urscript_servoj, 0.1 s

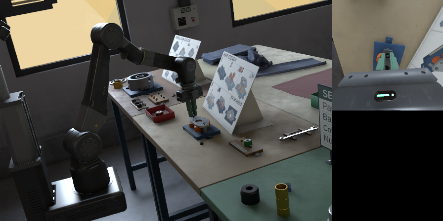R joints -23 35 80 0 65 -86, 558 141 69, 0 0 -100, 95 32 0, 12. Torso joints 411. Base. Camera 116 -1507 697, 18 93 -33, 95 -25 -17
servoj([-0.3993, 0.6147, 1.3946, 0.0034, 1.1283, -1.4955])
rq_move(227)
set_torso([0.411])
set_base([0.000, 0.000, 0.0000])

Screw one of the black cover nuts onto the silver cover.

servoj([-0.3997, 0.6159, 1.3952, 0.0015, 1.1267, -1.0232])
rq_move(255)
set_base([0.000, 0.000, -0.0001])
